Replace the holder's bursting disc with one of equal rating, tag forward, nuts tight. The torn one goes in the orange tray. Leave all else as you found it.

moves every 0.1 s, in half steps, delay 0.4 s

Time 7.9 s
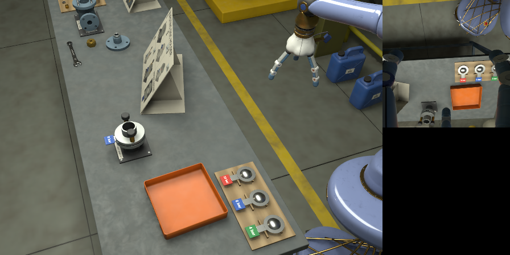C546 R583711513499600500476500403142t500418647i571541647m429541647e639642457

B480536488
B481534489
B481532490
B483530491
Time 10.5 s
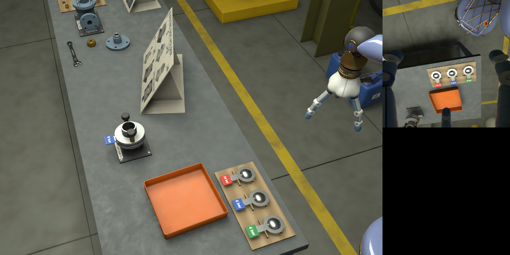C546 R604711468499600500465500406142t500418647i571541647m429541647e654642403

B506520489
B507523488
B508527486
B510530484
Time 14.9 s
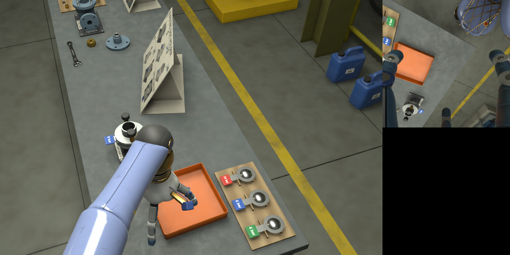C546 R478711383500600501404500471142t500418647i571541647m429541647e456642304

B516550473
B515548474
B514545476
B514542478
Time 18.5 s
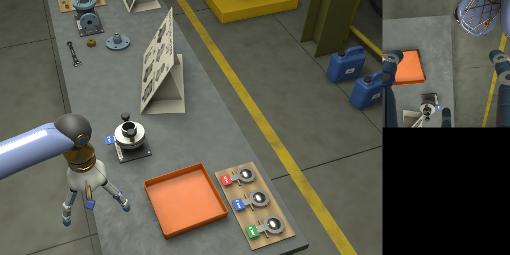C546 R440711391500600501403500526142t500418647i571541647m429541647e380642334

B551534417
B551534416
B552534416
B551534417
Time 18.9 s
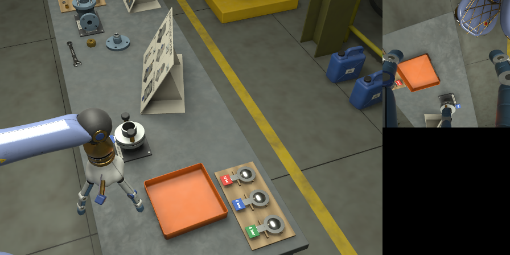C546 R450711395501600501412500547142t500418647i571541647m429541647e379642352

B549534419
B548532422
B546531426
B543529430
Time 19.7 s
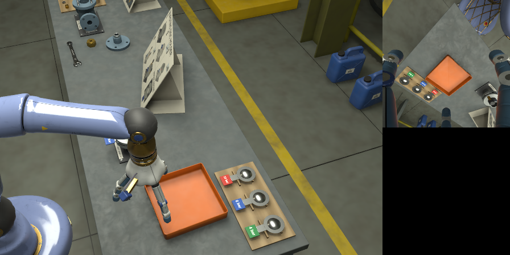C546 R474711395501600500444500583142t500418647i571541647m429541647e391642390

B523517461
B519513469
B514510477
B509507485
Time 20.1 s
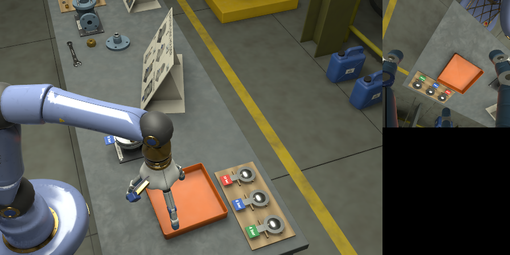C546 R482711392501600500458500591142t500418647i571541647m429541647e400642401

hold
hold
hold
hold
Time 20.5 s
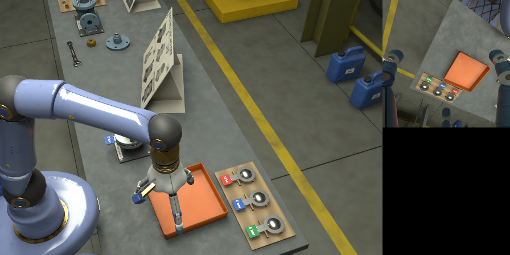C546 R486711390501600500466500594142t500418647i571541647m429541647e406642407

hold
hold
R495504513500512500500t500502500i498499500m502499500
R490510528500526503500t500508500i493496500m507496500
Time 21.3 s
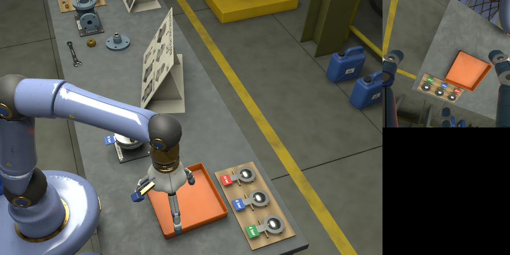C546 R486712392500600500473500596142t500420647i569540647m431540647e406642408

R464540599500598500500t500505500i491495500m509495500
R462540600500598500500t500505500i491495500m509495500
R464538599500600500500t500507500i491495500m509494500
R464540599503600500500t500508500i491494500m509494500
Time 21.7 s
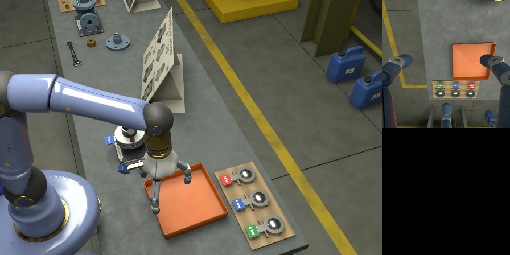C546 R479719410500600499535500594113t500435647i555532647m445532647e398640410

R464540599503598500500t500508500i490494500m510494500
R464540599500600500500t500508500i490494500m510494500
R465540601500600500500t500508500i489494500m511494500
R465540601501600499500t500508500i489494500m511494500
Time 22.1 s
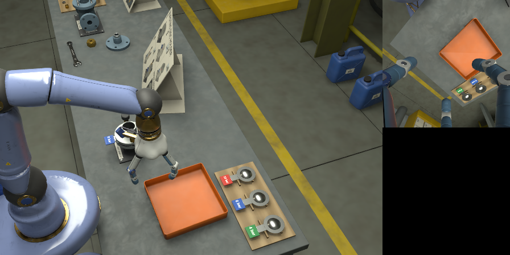C546 R471727429500600499584501554094t500441647i546527647m454526647e396640411

R464540599501598499500t500511499i495497499m505497499
R464540599501598499500t500512499i495497499m505497499
R466538596501600499500t500512500
R468536592501600499500t500504499i492496498m508496498
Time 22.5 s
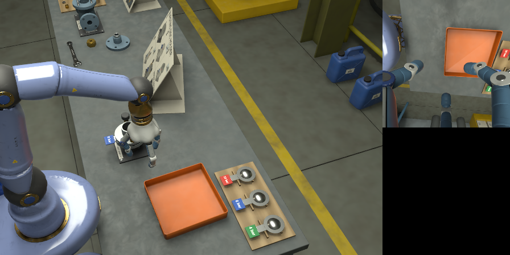C546 R462737453500600499597500475064t500453647i532518647m468518647e398641416

R470534588501600499500t500517494i475486489m525486489
R471532584501600499500t500503501i501500501m499501501
R473532580501600499500t500512497i490494496m510494496
R474530575501596499500t500494503i513507505m487507505
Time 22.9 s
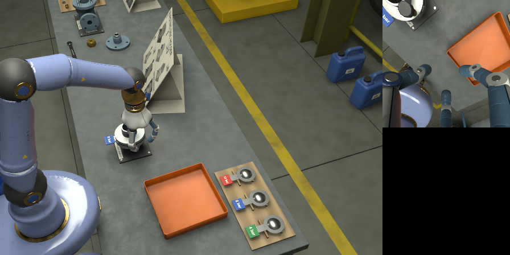C546 R454745473500600499555499417047t500466646i526515646m474515646e403643424

R479524560501578499500
R484518545501560499500
R486514538501550499500e483510538
R489512532501542499500e460512551
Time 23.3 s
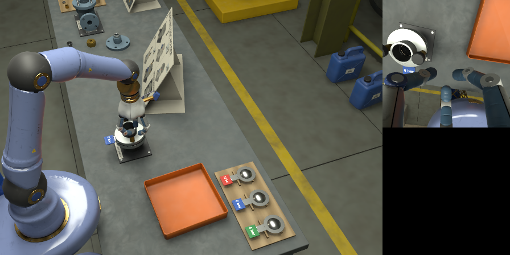C546 R449751488499600499494499400024t500477644i516509643m484509643e406645432

R489510526501532499500e447514555
R494504517501520499500e460512537
Re481506515
hold
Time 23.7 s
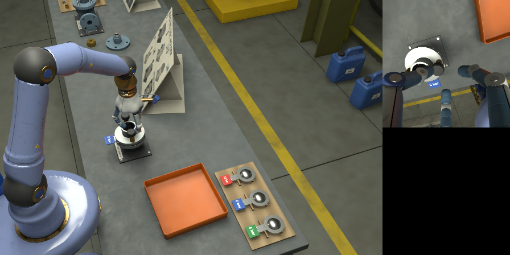C546 R445755498499600500452499412045t500469647i526515647m474515647e406648441

R501500499500500500500
R500500500
R500504500
R499510501
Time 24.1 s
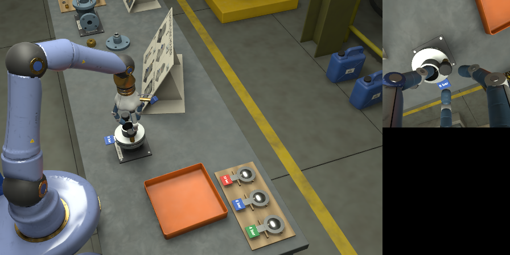C546 R444756501500600500441500419046t500469647i527515647m473515647e398651449

R496518501e492508515
R496528501e486512524
R493534504e486514529
R493538501e489516529
R494536500e491516525
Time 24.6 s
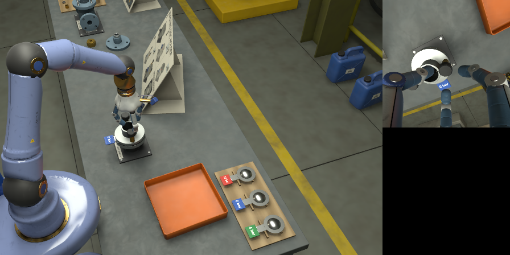C546 R444758501500600500441500419046t500469647i527515647m473515647e398651450

R496530501e492514521
R499520501e495508515
R500510500e498504507
R500504500
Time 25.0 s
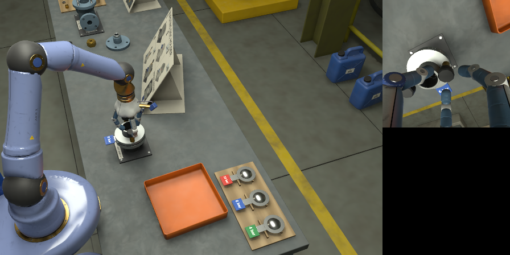C546 R442765502500600500441500419046t500469647i527515647m473515647e395654455

hold
hold
hold
Rt500504500i496498500m504498500
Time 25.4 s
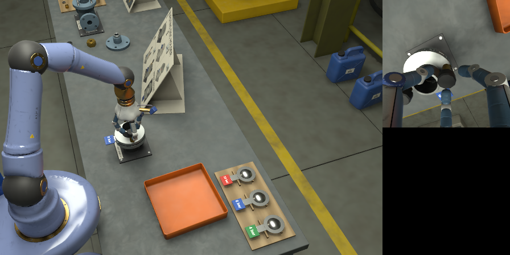C546 R442769502500600500441500419046t500469647i527515647m473515647e394656459

Rt500506500m505498500
Ri495498500m505498500
Rt500506500i495497500m505497500
Rt500505500i496497500m504497500
Rt500505500i495497500m504497500
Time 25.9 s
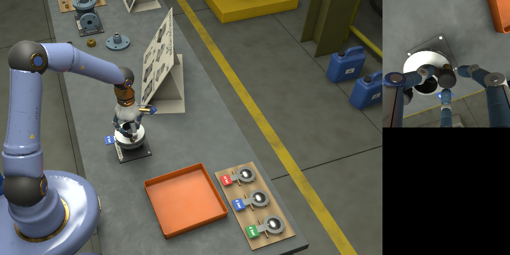C546 R442769502500600500441500419042t500471647i525514647m475514647e394656459

Rt500505500i498499500m501500500
Rt500502499i497498499m504498499
Rt500510495i486492493m514492493
Rt500518491i477487486m524486486
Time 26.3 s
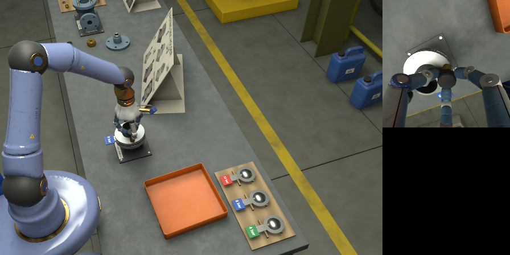C546 R442769502500600500441500419030t500478647i520512647m480512647e394656459

R499500499500486500500t500521489i473485482m527484482
R500500497500444500500i474485483
R501498499500404500500
R501498499501386501500i475486484m527486483
R501498499501384501500
R501498499500384500500
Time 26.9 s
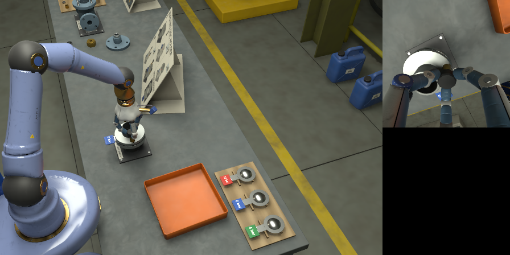C546 R442769502500600500444500417025t500481646i518510646m481510646e394656459

R501498499500384500500
R501500499500384500500
R503500497500384500500
R503500497500384500500
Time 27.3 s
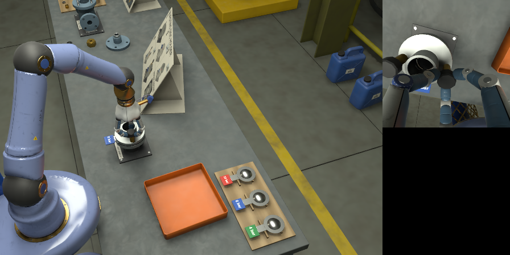C546 R442769502500600500517500402025t500480646i518510646m481510646e400655455

R503500497499384501500
R504500499499384501500
R504500499501384501500
R504500499501384501500m527487483
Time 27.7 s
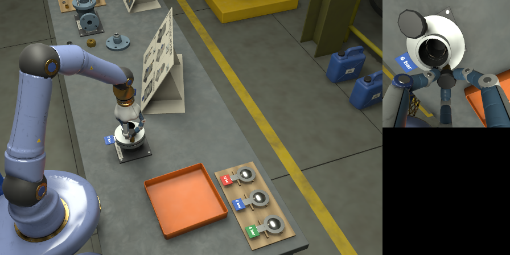C546 R442769502500600500586500449025t500480646i518510646m481510646e405654452

R504500499500382500500
R503500500500384500500
R503500500500384500500
R503500500499384501500
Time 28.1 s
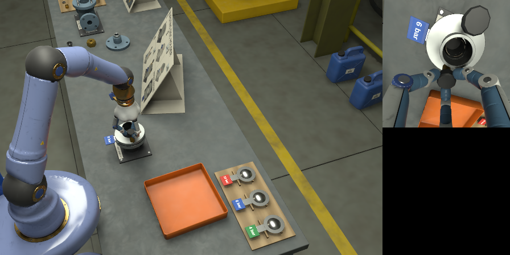C546 R442769502500600500595500531025t500480646i518510646m481510646e410653449

R503500500499384501500
R503500500501384501500
R503500500501384501500
R503500500500384500500
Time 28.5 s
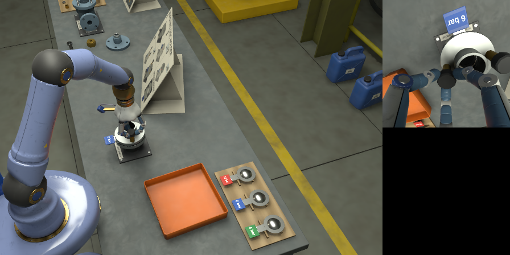C546 R442769502500600500539500592025t500480646i518510646m482510646e414653446

R501502501500384500500
R500502500499384501500
R500502500499384501500
R500502500499386501500
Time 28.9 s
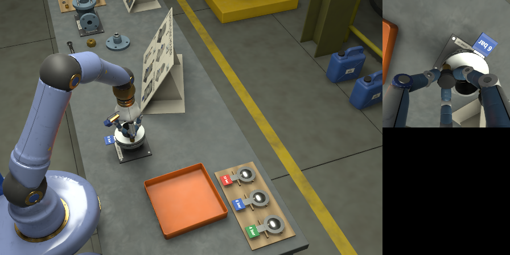C546 R442769502500600500456499590025t500481646i518510646m482510646e420654442

R500502500500386503500
R500502500500384503500
R500502497500384500500
R500502497500384500500
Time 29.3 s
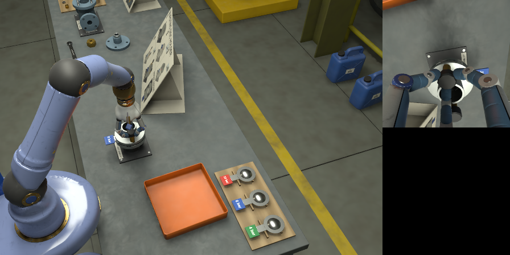C546 R442769502500600500403500525025t500481646i518510646m482511646e426656440

R500502497499398501500
R500502497499442501500
R500502497500482500500
R500502497500498500500m527487484
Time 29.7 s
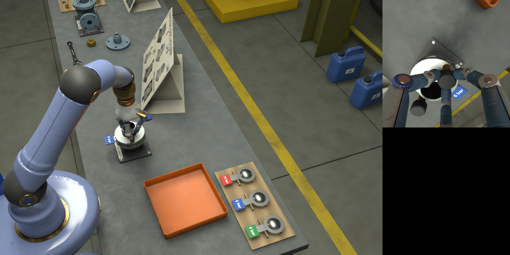C546 R442769502500600500418500443025t500481646i518511646m481510646e432659436

hold
Rt500513494i483490491m519492491
Rt500503499i496497499m505498499
Rt500499500i501500500m499500500
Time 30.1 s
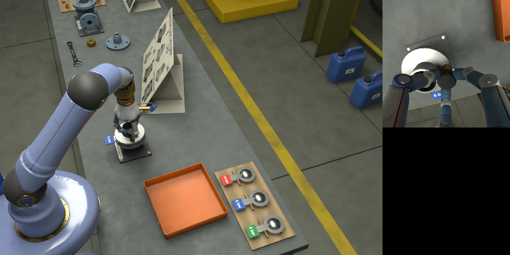C546 R442769502500600500453500412025t500481646i518510646m481510646e436661434

Rt500499500i501501500m499500500
Rt500499499i501501499m499501499
Rt500498500i502501500m499501500
Rt500494500i505503500m497503500
Rt500493500m496504500
Rt500496500m498502500
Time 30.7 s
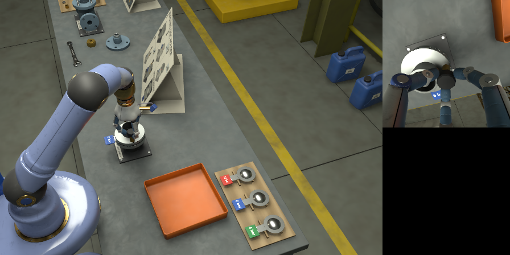C546 R442769502500600500453500412030t500478646i519511646m478511647e436661434

hold
R500500500500514500500
R500500500500556500500
R500500500500596500500
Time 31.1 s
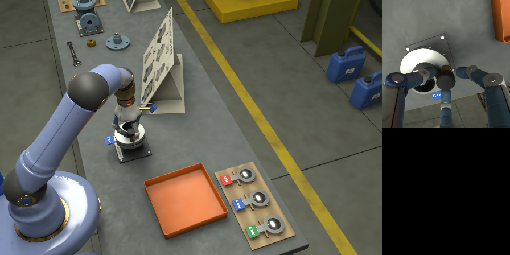C546 R442769502500600500453500412040t500472646i524514646m475514647e436661434

R500498500501614499500
R500498500500616497500
R500498500499616499500
R500500500500616500500
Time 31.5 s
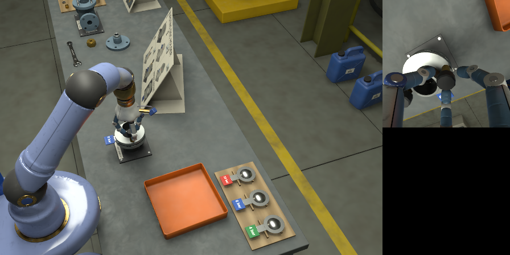C546 R442769502500600500431500428041t500472646i524514646m475514647e435660435

R500500500501614499500
R499498499500614500500
R500498500500616500500
R501500499499616499500
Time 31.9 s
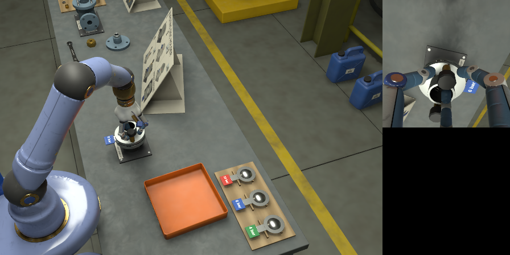C546 R442769502500600500400500506041t500472646i524514646m475514647e428657438

R500500500499614499500
R500498500500614497500
R500498500501616499500
R500500500500616500500
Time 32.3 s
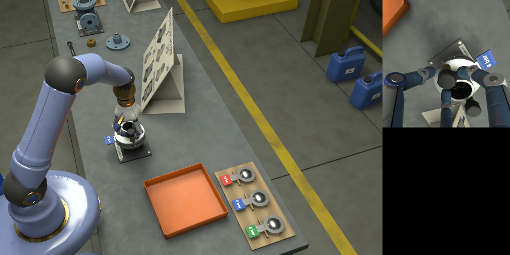C546 R442769502499600500439499579041t500472646i524514646m475514647e422655441

R500500500500614500500
R500500500500614500500
R500498500500614500500
R500498500499616499500
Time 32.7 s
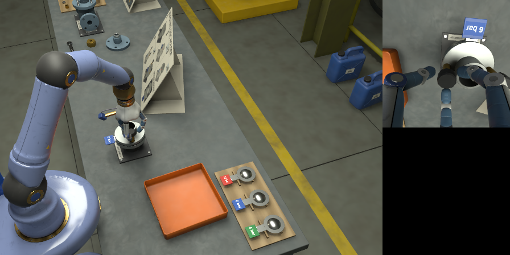C546 R442769502500600500519500598041t500472646i524514646m475514647e417654444

R500500500500616497500
R500500500500616497500
R500500500500614500500
R500500500500614500500
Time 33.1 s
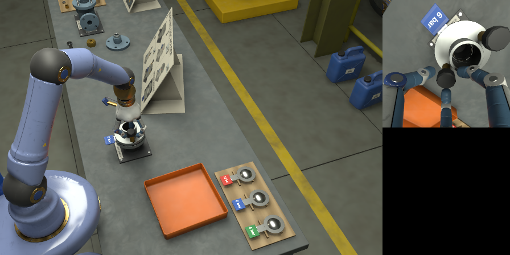C546 R442769502499600500587501550041t500472646i524514646m475514647e412653447

R500500500500614497500e470502517
R499498499500616497500
R499500499500616500500
R500500500500614500500
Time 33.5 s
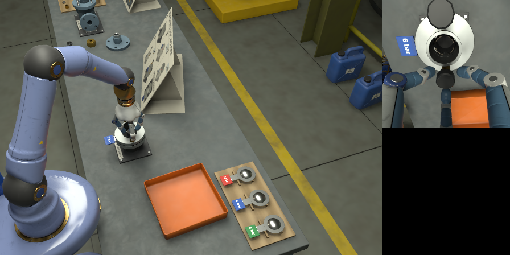C546 R442769502499600500594501467041t500472646i524514646m475514647e407654450

R500500500500614500500
R500498500499614499500
R500500500499616499500
R500500500500602500500
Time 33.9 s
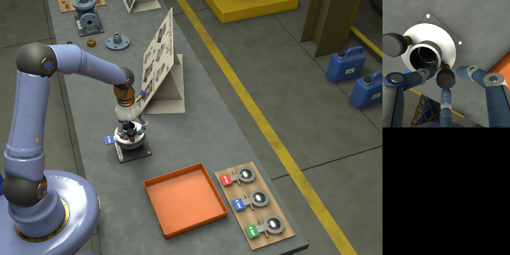C546 R442769502499600500537500407041t500472646i524514646m475514647e402654454

R500500500500558500500
hold
R500500500499502499500
hold
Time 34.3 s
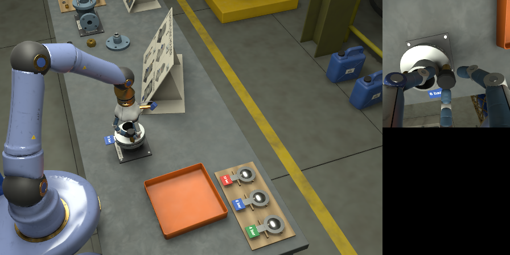C546 R442769502500600500455500411041t500472646i524514646m475514647e396656457

hold
Rt500503500i498499500m503498500
Rt500504500i497498500m504498500
Rt500504500m504498500
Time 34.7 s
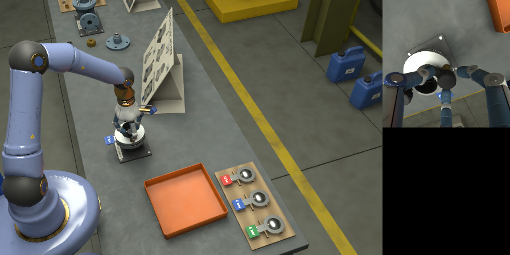C546 R442769502500600500441500419041t500472646i524514646m475514647e395656459

Rt500504500i497498500m504498500
Rt500504500i497498500m504498500
Rt500504500i497498500m502499500
Rt500502500i497498500m500500499
Rt500504498i495497498m507496497
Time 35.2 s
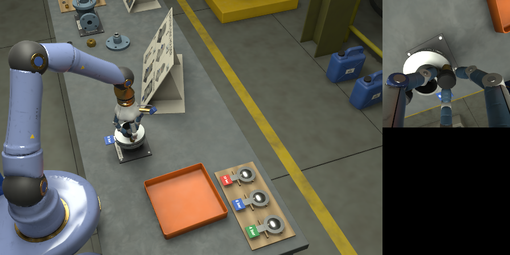C546 R442769502500600500441500419034t500475646i522513646m479512647e394656459

Rt500509496i488493494m514492493
Rt500512495i485492493m517490492
R500498500501486501500t500511495i486492493
R500498500501444501500
R500498500500404500500
R501498499500386500500t500512495i485491492m517491492
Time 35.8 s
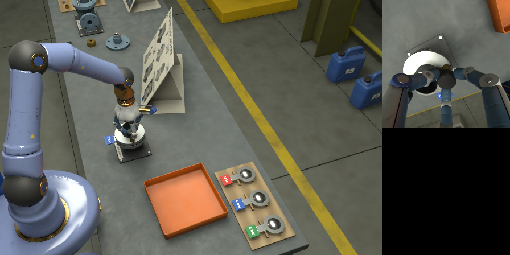C546 R442769502500600500441500419027t500479646i519511646m481511646e394656459

R501498499500384500500t500514494i483490491m520490490
R501498499500384500500t500515493i481489489m522489488
R500498500501386501500t500516492
R501498499501384501500
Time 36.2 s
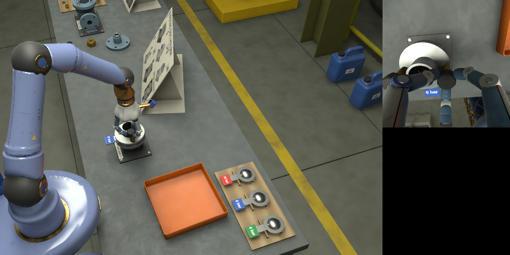C546 R442769502500600500486500401027t500480646i519511646m481510646e397655457

R501498499500384500500
R501498499500384500500
R501498499499386501500
R503498500499386501500
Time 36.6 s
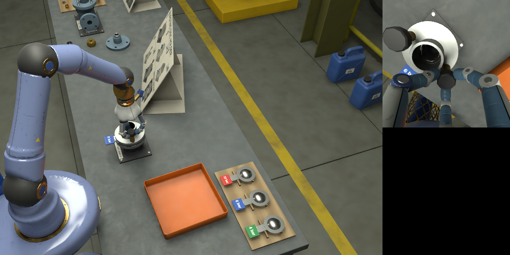C546 R442769502500600500565500424026t500480646i518511646m481510646e402654453

R503498500501384501500
R503498500501384501500
R503498500501384501500
R503498500499386501500
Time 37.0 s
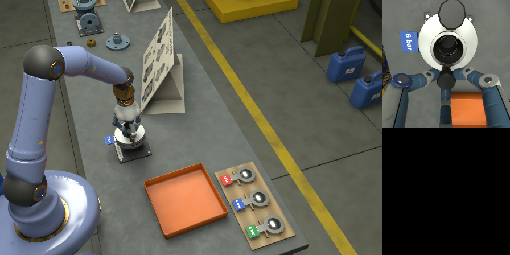C546 R442769502500600500600500500026t500480646i518510646m481510646e407653450

R503498500499386501500
R501498501500384500500
R501498501501384501500
R501498501500384503500
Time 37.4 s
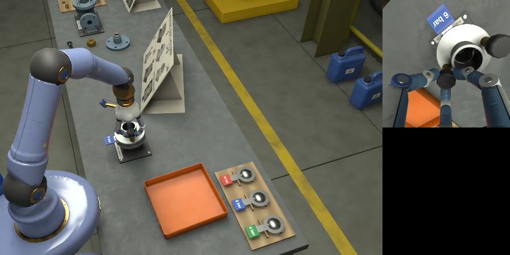C546 R442769502500600500565500576026t500479646i518510645m481510646e412653447

R501498501499384501500
R501498501500384500500
R501498501501384501500
R501498501500384503500
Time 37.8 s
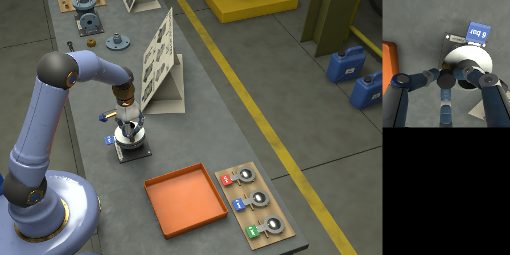C546 R442769502500600500486500599026t500479646i518510646m482510646e417654444

R501498501499386501500
R501498501500386500500
R500498500500384500500
R500498500499384501500
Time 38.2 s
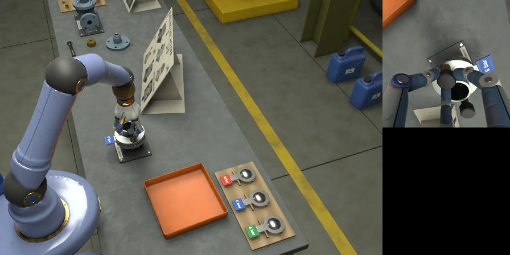C546 R442769502500600500416500554026t500480646i519510646m482510646e423655441

R500498500499384501500e526512487
R500498500500384503500
R500498500501400501500i481488489m521490489
R500498500500442500500
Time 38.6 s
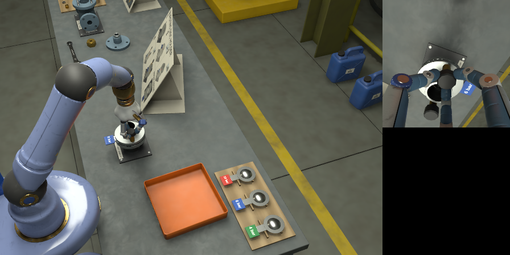C546 R442769502500600500404500472026t500480646i519511646m482510646e429657438

R500498500500480500500
hold
hold
Rt500510495i487492493m514493493
